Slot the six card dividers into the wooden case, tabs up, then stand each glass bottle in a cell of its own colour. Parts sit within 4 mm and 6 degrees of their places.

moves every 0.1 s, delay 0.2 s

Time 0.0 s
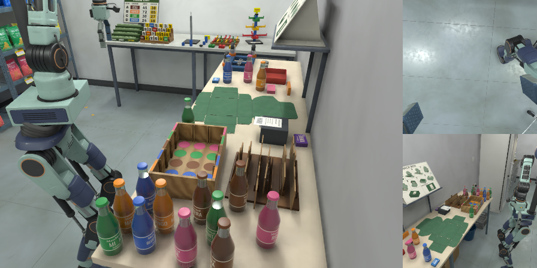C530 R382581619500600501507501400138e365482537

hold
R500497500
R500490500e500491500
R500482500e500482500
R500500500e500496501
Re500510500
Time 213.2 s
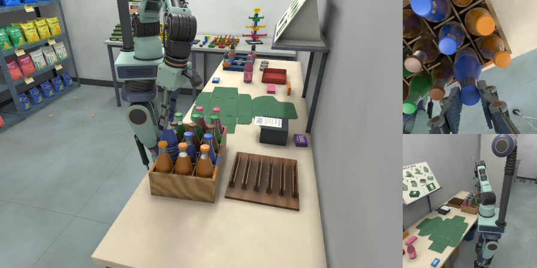C530 R473601449481598508459500409026e467501524

R500517500
R500510500
R500504500
hold
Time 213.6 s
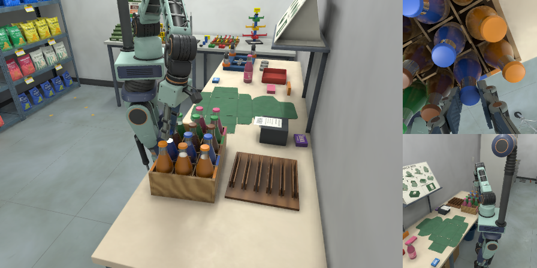C530 R473611449481598508459500409026e468505521

hold
R500501500500500500519
R500500500
hold
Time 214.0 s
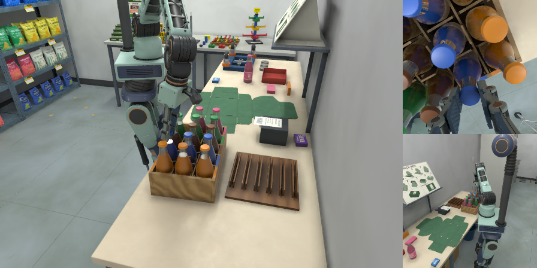C530 R473612449481598508459500409026e468506521

R500498500
R500498500
R500496500
R500486500
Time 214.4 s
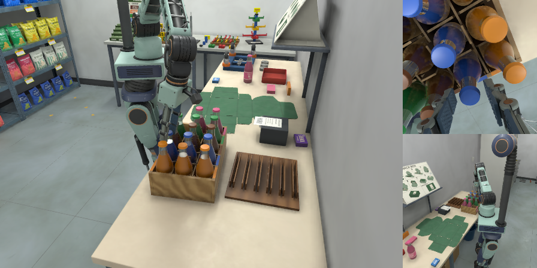C530 R473611449481598508459500409045e468506521

R501475503
R507473516
R513479532
R519488543501501500500e502472527
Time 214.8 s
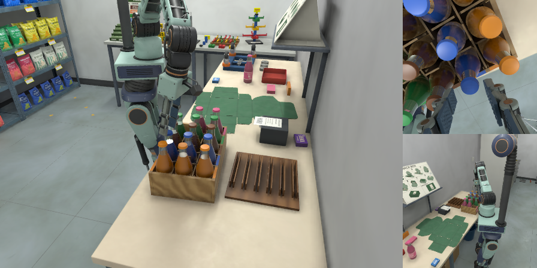C530 R474604450481598508459499409045e468503523

R521496548501502500500
R521501549501503500500
R521501549500504500500
R521500549500504500500
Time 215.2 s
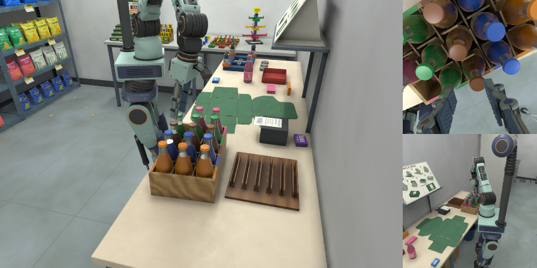C530 R482600469481598509457500410045e469491534

R521499549501503500500
R521500549501503500500
R521501549501504500500
R521500550501504500500
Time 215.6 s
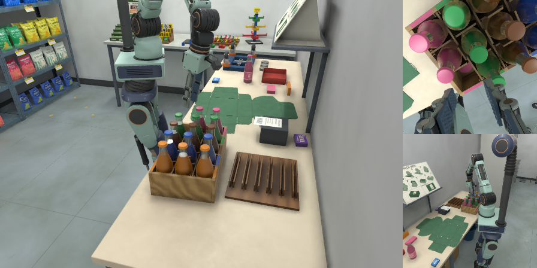C530 R492600491482598509452499412045e471482547

R522500549501503500500
R522500549501503500500
R521500549501504500500
R521500549501504500500
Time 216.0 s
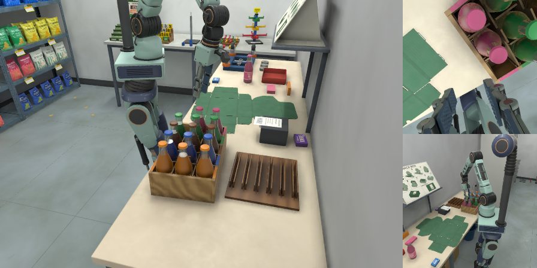C530 R501600513482598510448500415045e472477558

R521501549501503500500
R521501549501503500500
R521500549500503500500
R521500549500503500500
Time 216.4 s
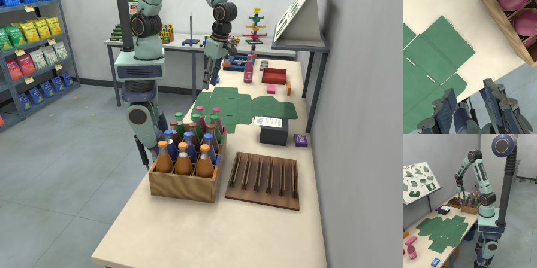C530 R511600534483598512443500418045e472474567

R521500549501504500500
R521500549501504499500
R522500549501503499500
R521500549501503500500
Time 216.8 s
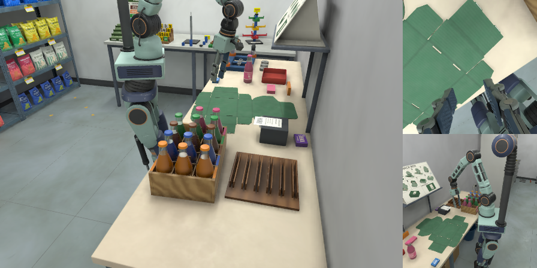C530 R520600556483598512439500421045e474472575

R521501549501504500500
R521501549500504499500
R521500549500503499500
R521500548501503500500
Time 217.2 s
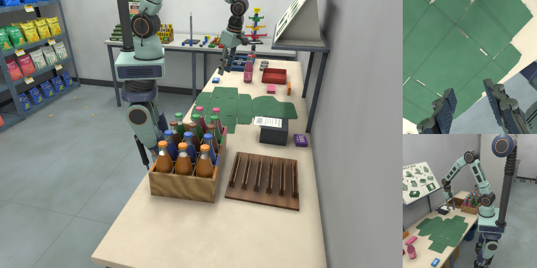C530 R530601578484598514435500424045e477473581

R522500549501503500500
R522501550501504500500
R521500549500504499500e514508512
R521500549500503499500e514508513
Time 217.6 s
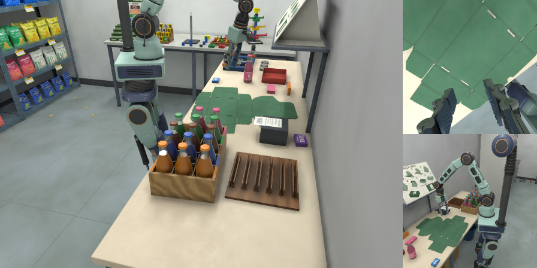C530 R540601600485598514431500427045e482475588

R521500549501503499500
R521501549501504500500
R521501549501504500500
R521500549501503499500
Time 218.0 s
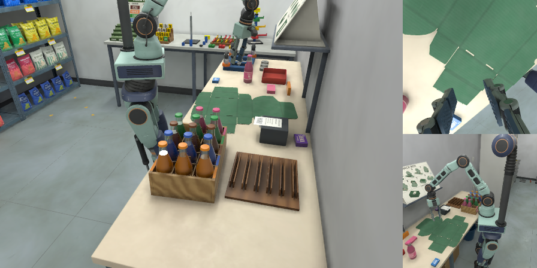C530 R549601622486598515427500431045e489479595

R521500549500503499500
R521500549500503499500
R521501549501503499500
R521501548501504499500
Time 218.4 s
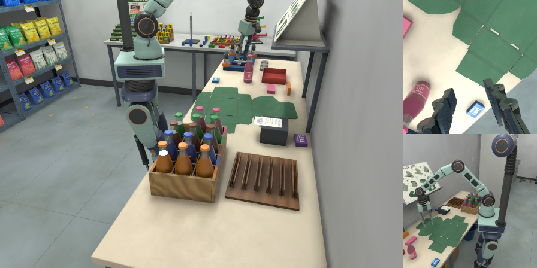C530 R558601644486598516424500435045e497486605

R522500549501504499500
R522500549500503500500
R520501547500503500500
R518501542501503499500
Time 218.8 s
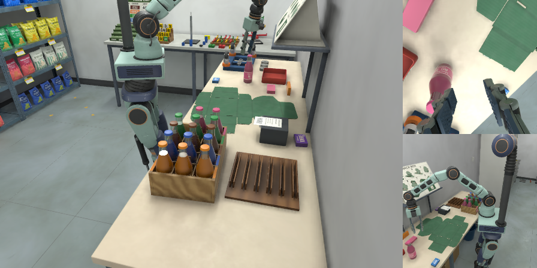C530 R567601663487598517421500439045e503496616

R515501534
R510504521
R505507511
R502504504
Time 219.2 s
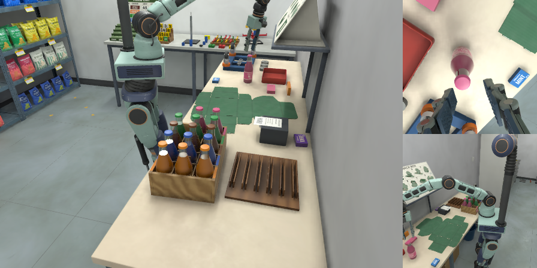C530 R575602682488598517419500441045e509511627

hold
R500500500
hold
R500502500
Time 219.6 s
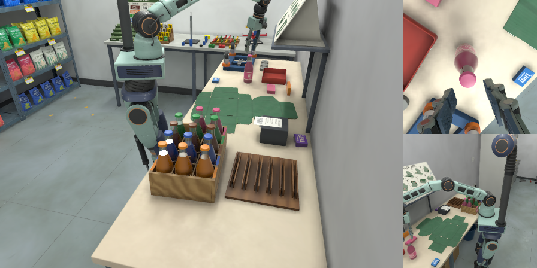C530 R576603684488598517419500442045e510514629

R500509500
R501517500
R501521501
R501521501
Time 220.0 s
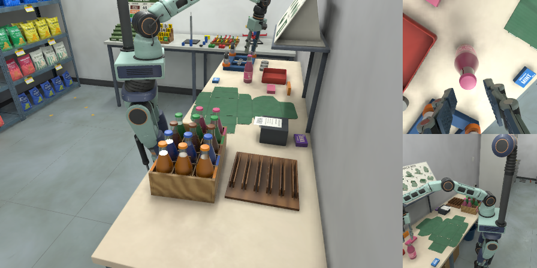C530 R576605684488598518419501442045e510515629

R499516500
R500510500500500500468
R500505500
R500503500
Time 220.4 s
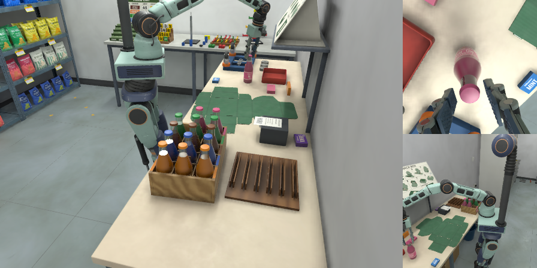C530 R576614684488598518419501441045e512518630

hold
hold
hold
hold
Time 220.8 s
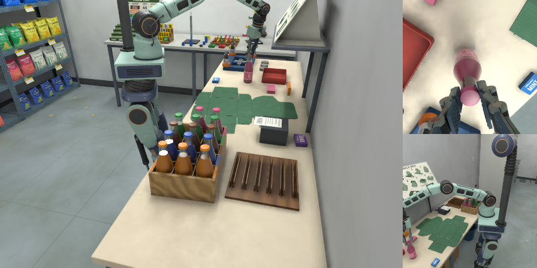C530 R576615684488598518419501441026e512519630

R500487500
R500473500
R500456498
R498448494
R493450484500501500500
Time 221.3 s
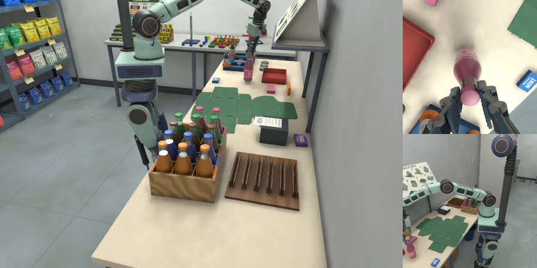C530 R576610684488598517419500442026e511517629

R486457473
R482468463500501500500
R479478457500501500500
R477487453
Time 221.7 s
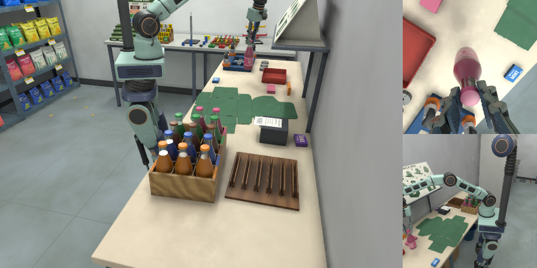C530 R573589677488598518418501442026e505503624

R475493451499501501500
R475496451499502501500
R476497451
R477497452499501501500
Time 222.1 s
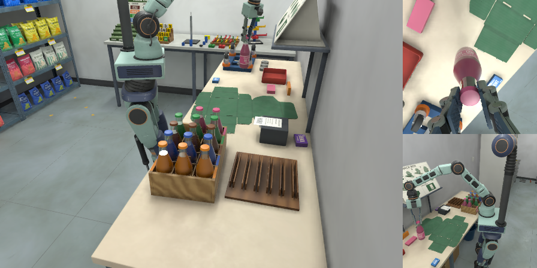C530 R563583657489598518417502444026e494486611

R476497452
R476497452500501501500
R476497452500502501500
R476498451
